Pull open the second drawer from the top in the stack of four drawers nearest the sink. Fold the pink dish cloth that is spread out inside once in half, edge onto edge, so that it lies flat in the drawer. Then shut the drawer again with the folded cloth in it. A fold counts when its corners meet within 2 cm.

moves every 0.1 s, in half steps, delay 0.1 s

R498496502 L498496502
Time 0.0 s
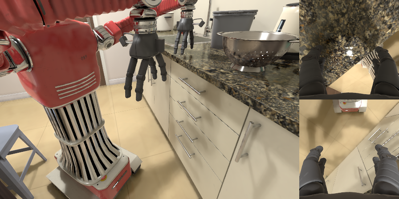C530 R498547357500600500552500585126t518426647i518574647m482574647r482426647e430498312 L545544463500600500448500415126t518574647i518426647m482426647r482574647e498500528

R498490502e502510498 L498490502e504508501
R498476502e509520498 L498478502e510514500
R498462502498500498500e510518502 L498464502e510506500
R498450502e507506507 L498450502498500498500e509492498
R498442502e508494512 L496440501e509486494
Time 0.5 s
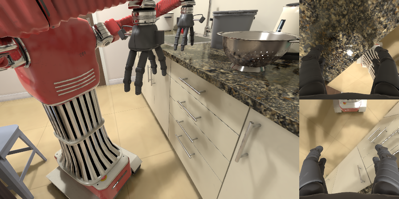C530 R498540357501600500552500585126t518426647i518574647m482574647r482426647e431501312 L545538463500600500448500415126t518574647i518426647m482426647r482574647e499502528

R498444502e507488514 L498444502e508482491
R500458500e504488511 L500458500e506480491
R498468500e502490509 L498466500e503482495
R498468502e502488509 L498468500e505482495
R498464502e502486511 L500464502e506482493
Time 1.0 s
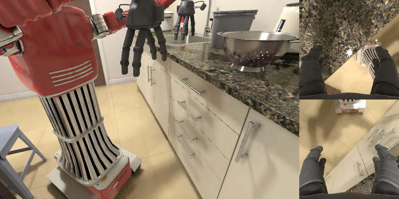C530 R498529357501600500552500585126t518426647i518574647m482574647r482426647e433498315 L545525463501600499448500415126t518574647i518426647m482426647r482574647e501497526

R500460500e503486513 L500460500e506482491
R500468500e505494513 L500468500502500500500e506488489
R500482500502500502500e504502511 L500482500e506496491
Re502506509 Le503504495
hold
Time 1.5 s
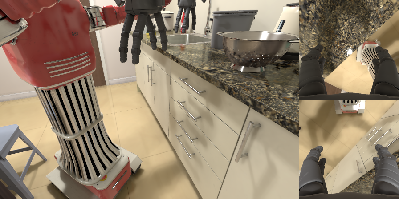C530 R498521357500600501552500585126t518426647i518574647m482574647r482426647e434496318 L545518463500600500448500415126t518574647i518426647m482426647r482574647e502493524

R498498502
hold
hold
R502508509503502495500t500503500i500497500m500497500r500503500e494500491 Lt500497500i500503500m500503500r500497500
R505526515508506489500t500506500i500494500m500494500r500506500e488500481 Lt500493500i500507500m500507500r500493500
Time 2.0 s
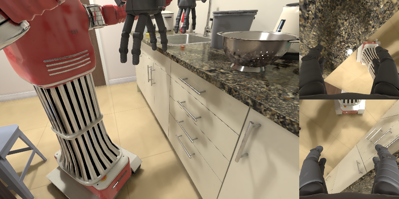C530 R498522357500600501552499585126t518426647i518574647m482574647r482426647e434497319 L545519463501600500448500415126t518574647i518426647m482426647r482574647e502494524

R512544523513510486500t500509500i500491500m500491500r500509500e477510473 L498496500500500502500t500491500i500509500m500509500r500490500
R514556531520514482500t500510500i500490500m500490500r500510500e479528473 Lt500490500i500510500m500510500r500490500
R517568538523516478500t500509500i500489500m500489500r500511500e479556475 Lt500491500i500510500m500510500r500490500
R519576539523516478500t500507500i500489500m500489500r500511500e478572479 Lt500493500i500511500m500511500r500490500
R519576539523516476500t500506500i500489500m500489500r500511500e477584485 Lt500495500i500511500m500511500r500489500
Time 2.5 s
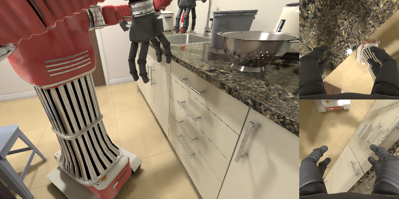C530 R503538365517597515560478577103t518440647i518559647m482559647r482441647e429503313 L545518463500600500448500415103t518560647i518441647m482441647r482559647e503494524

R519574539525516477500t500505500i500489500m500489500r500511500e474590489 Lt500495500i500511500m500511500r500489500
R518572540525516477500t500506500i500489500m500489500r500511500 Lt500494500i500511500m500511500r500489500
R519574539523516476500t500507500i500489500m500489500r500511500 Lt500493500i500511500m500511500r500489500
R519574539523516476500t500508500i500489500m500489500r500511500 Lt500492500i500511500m500511500r500489500
R518576540523516476500t500509500i500489500m500489500r500511500 Lt500491500i500512500m500512500r500488500
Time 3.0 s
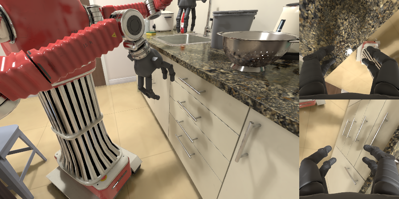C530 R510559376541586531562449559077t518450647i518543647m482543647r482457647e422526311 L545519463500600500448500415077t518550647i518457647m482457647r482543647e503494524

R518578540523516476500t500509500i500488500m500488500r500512500 Lt500491500i500512500m500512500r500488500
R521574539523516476500t500509500i500488500m500488500r500512500 Lt500491500i500512500m500512500r500488500
R520578541523516476500t500509500i500489500m500489500r500511500 Lt500491500i500512500m500512500r500488500
R520574541523516476500t500509500i500494500m500494500r500506500 Lt500491500i500506500m500506500r500494500
R518580542523516476500t500510500i500496500m500496500r500504500 Lt500490500i500506500m500506500r500494500
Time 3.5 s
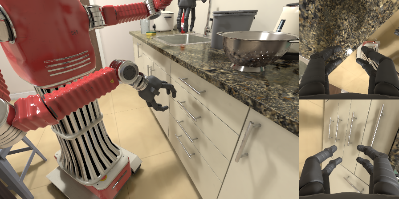C530 R516580387563566540556425536046t518464647i518526647m482526647r482474647e413548316 L545518463500600500448500415046t518536647i518474647m482474647r482526647e503494524

R522578541523516476500t500511500 Lt500489500
R534574542520514480500t500504499i500492498m500492498r500508498 Lt500489500
R550574547515512485500t500512496i500480493m500480493r500520493 Lt500492498i500514496m500514496r500486496
R566562546508508491500t500503500i500501500m500501500r500499500 Lt500499500i500501500m500501500r500499500
R574550546i500506502m500506502r500494502 Lt500497499i500503499m500503499r500497499
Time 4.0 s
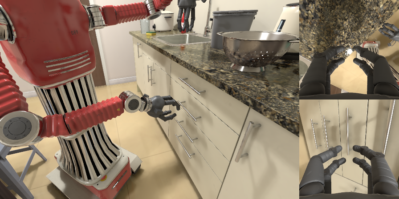C530 R527601399578546542544411514018t518478645i518513644m482513644r482487644e407568334 L545518463500600500448500415021t518521646i518484645m482484645r482516645e503494524

R573540541 Lt500500501i500494501m500494501r500506501
R564534536 Li500496501m500496501r500504501
R555528530
R546522524i500501500m500501500r500499500
R533516517
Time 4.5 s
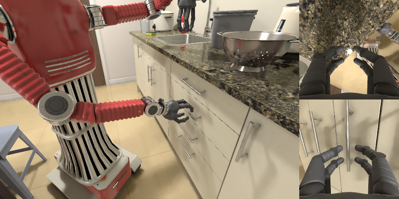C530 R545612409579545541544411513029t518477647i518522647m482522647r482478647e424563352 L545519463500600500448500415026t518521647i518479647m482479647r482521647e503494524

R524510511
R513502505
hold
hold
hold
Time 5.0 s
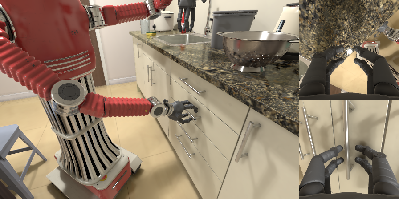C530 R549614411579545541544411514030t518477647i518523647m482523647r482477647e432557358 L545519463500600500448500415026t518521647i518479647m482479647r482521647e503494524

hold
hold
L498496502
R498494502 L496494501
hold
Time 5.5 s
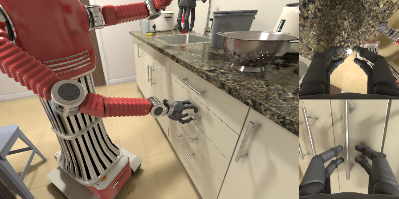C530 R549614411579545541544411514030t518477647i518523647m482523647r482477647e432557358 L545518463500600500448500415026t518521647i518479647m482479647r482521647e503494524

L498496502
hold
hold
Rt500504500i500496500m500496500r500504500
Rt500506500i500494500m500494500r500506500
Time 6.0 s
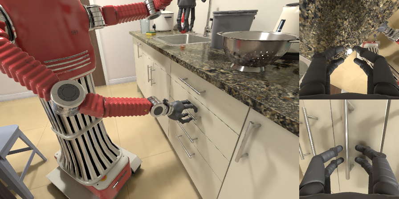C530 R549614411579545541544411514030t518477647i518523647m482523647r482477647e432557358 L545518463500600500448500415026t518521647i518479647m482479647r482521647e503494524

hold
Rt500506500i500494500m500494500r500506500
Rt500506500i500494500m500494500r500506500
Rt500506500i500494500m500494500r500506500
Rt500500499i500494500m500494500r500506500
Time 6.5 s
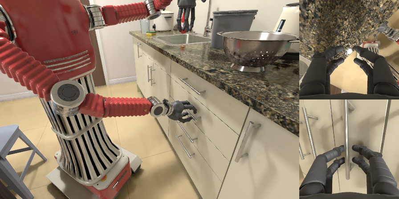C530 R549614411579545541544411514013t518485647i518514647m482514647r482486647e432557358 L545518463500600500448500415026t518521647i518479647m482479647r482521647e503494524

Rt500499499i500494500m500494500r500506500
Ri500494499m500494499r500506499
Ri500494500m500494500r500506500
Rt500513494i500483491m500483491r500517491
Rt500525487i500469479m500469479r500532478
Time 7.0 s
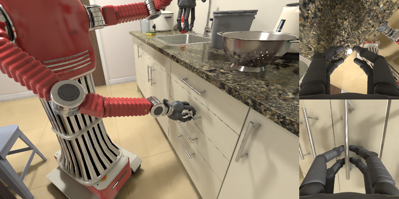C530 R549614411579545541544411514005t518484647i518506647m482506647r482492648e432557358 L545518463500600500448500415026t518521647i518479647m482479647r482521647e503494524

Rt500533480i500461467m500460466r500543464
Rt500530482i500464470r500541466
R488490500t500529482r500541467
R475490495m500462469
R453490488t500495502i500508504m500503502r500500501
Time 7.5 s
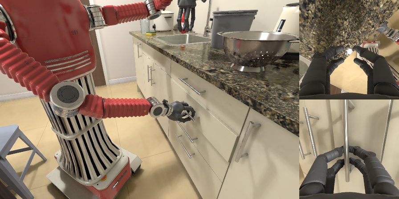C530 R548614411579546541544411514000t518489645i518499642m482503644r482494645e431558358 L545518463500600500448500415026t518521647i518479647m482479647r482521647e503494524

R435490481500500502500t500500501i500502502m500498500r500504499
R417490475499500506500t500513494i500485491m500480489r500522488
R404496468498500508500t500528484i500468476m500464473r500538472e417540438
R397494467498498508500t500532479i500462467m500459466r500543464e415532436
R395492466498498508500t500530481i500463469r500543465e414526440
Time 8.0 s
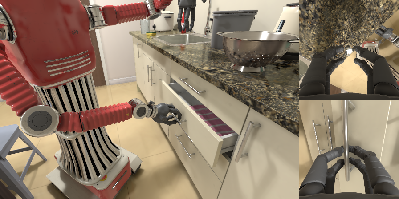C530 R528614405577550540548414515000t518488645i518499643m482503645r482494646e412571346 L545518463499600500448500415026t518521647i518479647m482479647r482521647e503494524

R399490467498500508500i500465470m500460468e417518444
R399490467498500510500i500466471
R399490467498498510500t500497501i500508504m500502502r500500501
R398490469498498508500t500503499i500498500m500494498r500508497
R398490469498500508500t500517492i500482489m500477486r500526485
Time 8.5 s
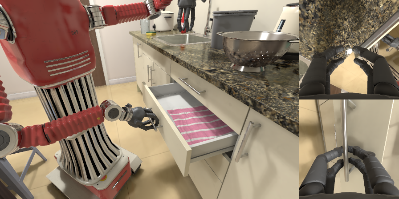C530 R500614396573557538555418518000t518486646i518499643m482505646r482493647e389576332 L545518463500600500448500415026t518521647i518479647m482479647r482521647e503494524

R396494469498500510500t500531482i500467473m500462470r500541468
R396494469498498510500t500533480i500464468m500459466r500544464
R398492469498498510500i500465469
R398492469498500510500m500460468
R398490469498500508500i500466470
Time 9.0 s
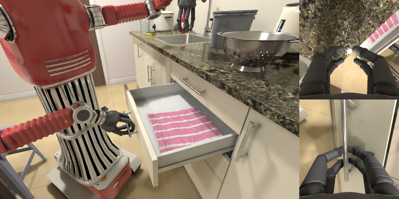C530 R471615387567564537562424520000t518487646i518497643m482503645r482494646e366573320 L545518463500600500448500415026t518521647i518479647m482479647r482521647e503494524

R402490470498500508500
R408490471498500510500
R425490477498498508500
R446490485501498506500
R469490492
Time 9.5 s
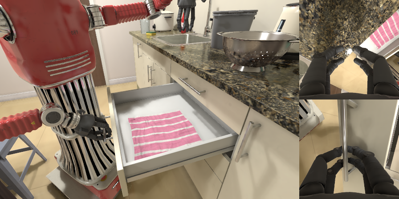C530 R447615379563570535567429522000t518487646i518496642m482503645r482494646e345562312 L545518463500600500448500415026t518521647i518479647m482479647r482521647e503494524

R486490497
hold
hold
Rt500525487i500476482m500470480r500533477 Lt500501500i500499500m500499500r500501500
Rt500508497i500499498m500494496r500509495 Lt500504500i500495500m500495500r500505500
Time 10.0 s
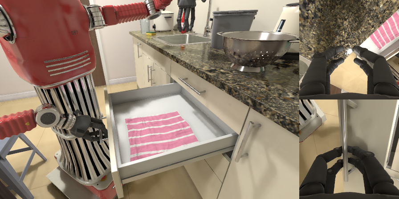C530 R445615378562570536567429522000t518487646i518496642m482503645r482494646e342560311 L545518463500600500448500415026t518521647i518479647m482479647r482521647e503494524

Rt500497500i500514503m500508501r500494500 Lt500505500
Rt501495500i500517503m500510501r500492500
Rt501496500i500515503m500510502r500492500
Rt500499499r500495500
Rt500497499i500507501m500509501r500494500
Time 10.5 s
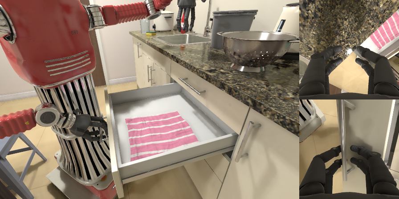C530 R445614379562569536567429521017t519479647i518512646m482511646r482486646e342560310 L545518463500600500448500415036t518526647i518474647m482474647r482526647e503494524

Rt500493499i500509501m500513501r500492500
Rt500489500i500511500m500517500r500490500
Rt500493500i500509500m500517500
Rt500498500m500514500
Rt500502500
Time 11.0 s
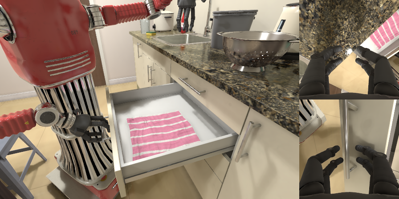C530 R445614378562570536567429521039t518469646i518524646m482529646r482475646e342559310 L545518463500600500448500415036t518526647i518474647m482474647r482526647e503494524

Rt500503500
Rt500503500m500499500
Rt500503500m500494500
Rm500493500
hold
Rm500497500
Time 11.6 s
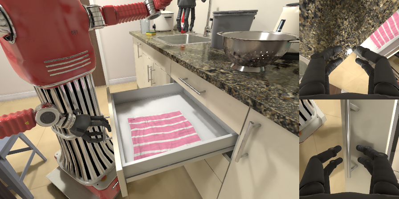C530 R445614378562570536567429521036t518474646i518526647m482530646r482474647e342560310 L545518463500600500448500415036t518526647i518474647m482474647r482526647e503494524

R498496500 L498498500
R491488496 L489508492500504500500e496496507
R484478489 L479522483500508500500e494494511
R482462476497500505500 L466536475500514498500e493504513
R487448463496500511500 L456552465500518498500e496510509
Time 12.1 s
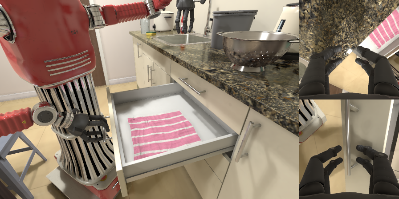C530 R443612377562570536567429521035t518474646i518526647m482527646r482474647e341557309 L543521461500600500445500416036t518526647i518474647m482474647r482526647e502493525

R502434449494500517500 L450562457500522500500e499518504
R518428442493502523500 L446566454500522502500
R531430447491502525500 L446570454500522502500
R541434457491502525500 L448572457498524500500
R556444466489502524500 L452572457498524500500
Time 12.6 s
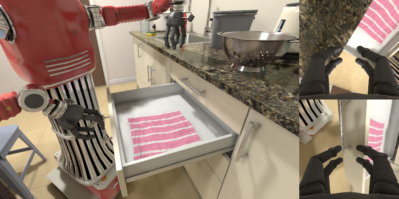C530 R445595364549582531579443524035t518474646i518526647m482527646r482474647e349546299 L529538450500600501430501429036t518526647i518474647m482474647r482526647e502498525

R567452473487504524500 L453574458500524500500
R580464478487504522500e625502507 L457578459500522500500
R587478485487504522500e627496516 L459576459498520502500
R594488489485504522500 L457578461498522502500
R597502493486504520500 L462576464500522500500
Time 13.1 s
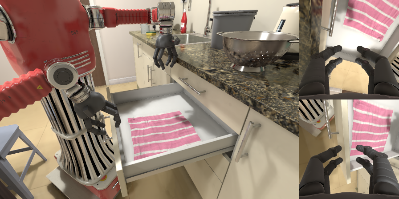C530 R464585356530593520590465527035t518474646i518526647m482527646r482474647e380546299 L516560438500600500416500445036t518526647i518474647m482474647r482526647e505505519

R597514495488504518500 L464574464500520500500
R597520497489504516500 L466572465500518500500
R594526499489504514500 L468570469500516500500
R598530500489506514500 L468570469498518502500
R594532501489506514500 L471564470498518502500
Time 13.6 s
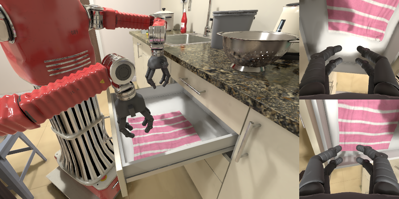C530 R490589354513599509595485526035t518474646i518526647m482527646r482474647e411544311 L507581428500600501408500462036t518526647i518474647m482474647r482526647e509515509

R589534502489504512500 L471562472500516500500
R580536500490502510500 L474560476500514500500
R567536499492502509500 L478556479498512500500
R543534501495502503500 L486546487
R516534499498502500500 L493538494
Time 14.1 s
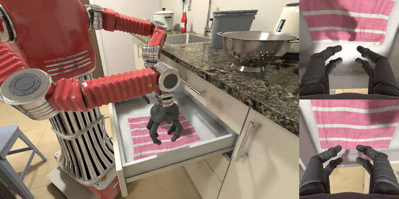C530 R513599354500600501597500524035t518474646i518526647m482527646r482474647e433538332 L500599421499600500403499476036t518526647i518474647m482474647r482526647e510524501

R503522496 L498520500
R498508500
hold
hold
hold
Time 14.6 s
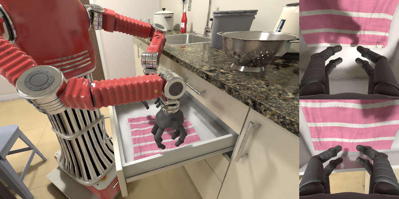C530 R515605354500600500597500523035t518474646i518526647m482527646r482474647e435539336 L499605420499600500403499476036t518526647i518474647m482474647r482526647e509527500

R504506503 L505506495
R507518506 L511518486
R510528510 L517528477
R510534510 L520534473
R508534510 L515536478
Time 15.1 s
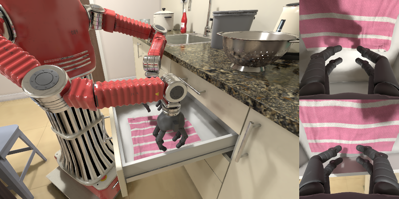C530 R517609355500600500597500523035t518474646i518526647m482527646r482474647e437540339 L502609417499600500403499476036t518526647i518474647m482474647r482526647e509529496

R507534507498498500500 L511534486
R504528503 L506528491
R500522502 L500522498
R498510500 L498510502
hold
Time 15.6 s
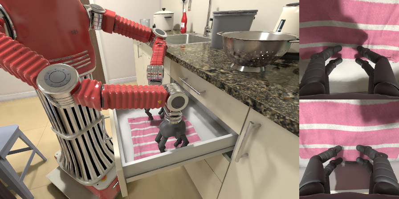C530 R518618356500600499597501524035t518474646i518526647m482527646r482474647e439541346 L504618413499600500403499476036t518526647i518474647m482474647r482526647e509534491

R500496502
hold
Rt500501500i500498500m500499500r500502500 L500498500t500497500i500502500m500502500r500498500
R500502502t500504500i500495500m500496500r500505500 L500502500t500494500i500506500m500506500r500495500
R500506500 L500506500r500495500
Rt500504500i500495500m500496500r500505500 Lt500494500i500506500m500506500r500495500
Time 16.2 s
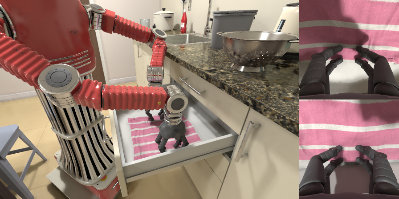C530 R518619356500600499597500524030t518477646i518523647m482525646r482477647e439541347 L504619413499600500403499476029t518522647i518477647m482477647r482523647e508534491

Rt500504500i500495500m500496500r500505500 Lt500494500i500506500m500506500r500494500
Rt500504500i500495500m500496500r500505500 L498498502t500494500i500505500m500506500
Rt500504500i500495500m500496500r500505500 Lt500494500i500506500m500506500r500494500
Rt500504500i500495500m500496500r500505500 Lt500494500i500506500m500506500r500494500
Rt500504500i500495500m500496500r500505500 Lt500494500i500506500m500506500r500494500
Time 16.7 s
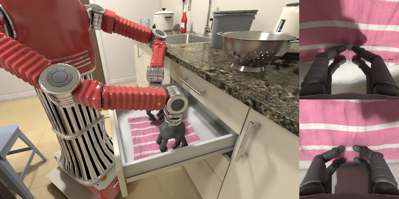C530 R518620356500600499597500524017t518483646i518516647m482519646r482484647e439541347 L504619413499600500403499476012t518513647i518485647m482486647r482516647e508534491

Rt500504500i500495500m500496500r500505500 Lt500494500i500506500m500506500r500494500
Rt500504500i500495500m500496500r500505500 Lt500494500i500506500m500506500r500494500
Rt500504500i500495500m500496500r500505500 Lt500494500i500506500m500506500r500494500
Rt500504501i500495500m500496501r500505500 Lt500494499i500506499m500506499r500494499
Rt500504501i500495500m500496501r500505500 Lt500493499i500508499m500507499r500493499
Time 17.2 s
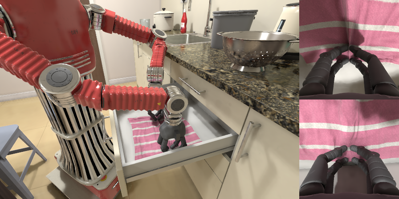C530 R518619356500600499597500524004t518489646i518509647m482513646r482491647e439541347 L504619413499600500403499476000t518507648i518491648m482493648r482509648e508534491

Rt500505500i500495500m500496500r500505500 Lt500497499i500503499m500507499r500492499
Rt500506500i500495500m500494500r500505500 Li500503498
Rt500506500i500494500m500494500r500506500 Lt500483492i500523489m500521489r500479489
R498498502t500507499i500494499m500494499 Lt500471483i500539475m500537474r500463474
Rt500503499i500496499m500493499 Lt500463473i500549460m500548458r500452459
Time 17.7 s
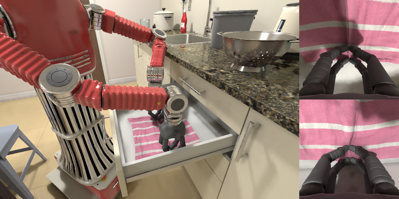C530 R518619356500600499597500524000t518494648i518506648m482509648r482496648e439541347 L504619413499600500403499476000t518506648i518491648m482494649r482508649e508534491

Ri500496498m500492499 Lm500547459
Rt500504498i500494498m500494498 Lr500453460
Rt500514493i500481490m500483490r500519490 Lm500544462
Rt500525485i500465476m500467477r500535476 Lr500455462
Rt500535475i500453459m500455462r500547459
Rt500535475i500452459
hold
Rt500532477i500453461m500457465r500545461 Lt500465475i500547462m500543463r500456463
Rt500519486i500468476m500471479r500530477 Lt500478485i500534477m500529478r500470478
